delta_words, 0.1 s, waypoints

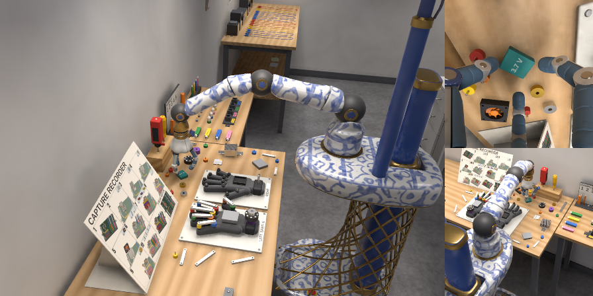R -142 965 1366, 0 100 0, 58 0 -81, 55, tips 0 -36 147, 31 18 146, -31 18 146. Base. Camera 1013, 1 54 84, 100 -3 0

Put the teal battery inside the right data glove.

R left 2 down 20 away 2 tipaway 0 close 9t500505500i496498501m504498501 B499501500
